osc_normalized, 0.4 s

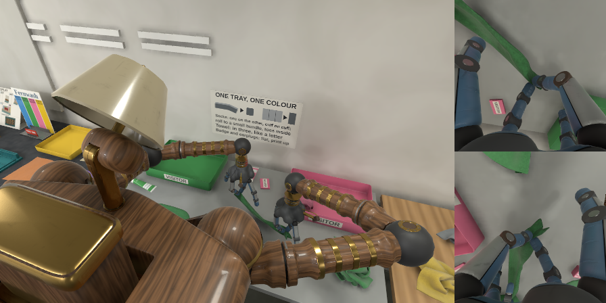R 543 -351 923, 0 0 -100, -53 85 0, 0, tips 0 -7 179, 116 0 177, 0 13 179, -116 0 177. L 700 -87 923, 0 0 -100, -88 48 0, 0, tips 0 19 177, 116 0 177, 0 0 177, -115 0 177. Base. Camera -244 -368 1908, 75 28 -60, 35 -94 -1

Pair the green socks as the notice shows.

[0.009, 0.005, 0.200, -0.012, 0.005, 0.013, 1.00, 0.000, 0.000, 0.000, 0.000, 0.000, 0.000, 0.000, 0.000, 0.000, 0.000, 0.000, 0.000, -0.008, -0.005, 0.203, 0.000, 0.000, 0.000, 1.00, 0.000, 0.000, 0.000, 0.000, 0.000, 0.000, 0.000, 0.000, 0.000, 0.000, 0.000, 0.000, 0.000, 0.000, 0.000]
